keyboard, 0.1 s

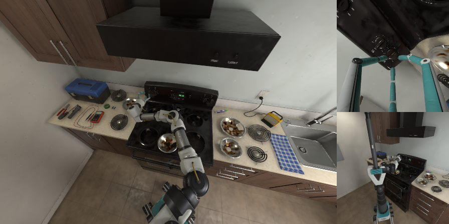R -226 780 864, 21 25 95, -95 28 13, 39, tips 0 -26 199, 23 13 200, -23 13 200. Base. Head -42 50. Camera 966, 0 77 63, 100 0 0

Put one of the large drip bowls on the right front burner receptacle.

> a3 r3 s16
